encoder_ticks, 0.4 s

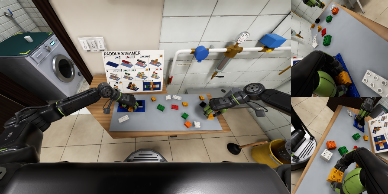R joints 73 81 -96 91 127 -66 -89, 349 -392 73, -10 1 -100, 10 100 0, 25, tips 15 26 124, 24 66 126, 7 66 125, -10 43 56, -22 42 51. L joints 49 45 -69 105 80 -55 -44, 415 97 40, 12 1 -99, 1 100 1, 25, tips 14 -26 124, 23 -67 125, 6 -67 126, -10 -43 56, -22 -42 51. Torso joints 429. Base. Head 0 54. Camera 95 -1 609, 59 0 -81, 0 -100 0
2873,2970,952,3085,3498,1296,1040,25,15,26,124,24,66,126,7,66,125,-10,43,56,-22,42,51,2610,2558,1260,3239,2955,1417,1547,25,14,-26,124,23,-67,125,6,-67,126,-10,-43,56,-22,-42,51,429,0,0,2048,2048,2662

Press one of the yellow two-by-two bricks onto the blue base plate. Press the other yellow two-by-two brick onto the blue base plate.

2873,2968,952,3083,3499,1295,1041,11,19,59,111,21,49,120,5,49,118,-10,43,56,-21,41,51,2595,2549,1254,3216,2950,1432,1528,11,18,-60,111,21,-49,120,5,-48,118,-10,-43,56,-21,-42,51,429,0,0,2048,2048,2662
